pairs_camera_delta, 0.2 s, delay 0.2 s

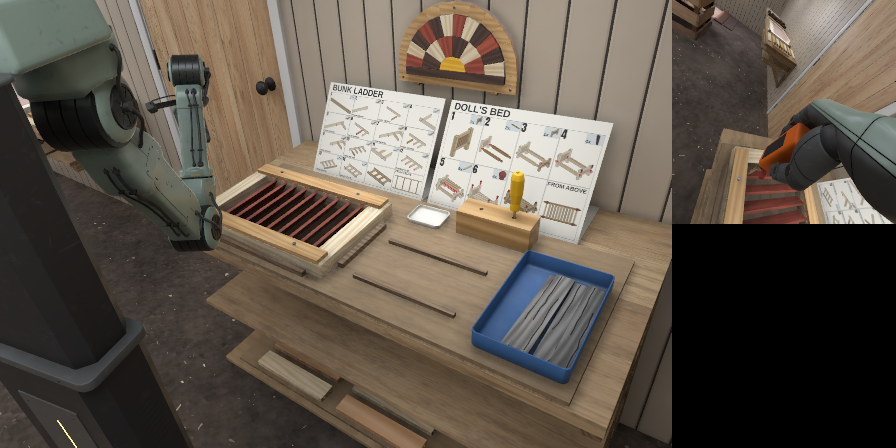R -366 -207 1338, 13 78 61, -45 -50 74, 35, tips 20 30 148, 28 84 151, 5 85 150, -16 77 146. Camera 1642, -12 -82 -56

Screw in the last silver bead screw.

position x=-5 y=-37 z=-26 grip=-15 thumb thumb_x=+3 thumb_y=+39 thumb_z=-15 index index_x=-2 index_y=-26 index_z=-8 middle middle_x=+0 middle_y=-15 middle_z=-6 ring ring_x=+0 ring_y=+0 ring_z=+0
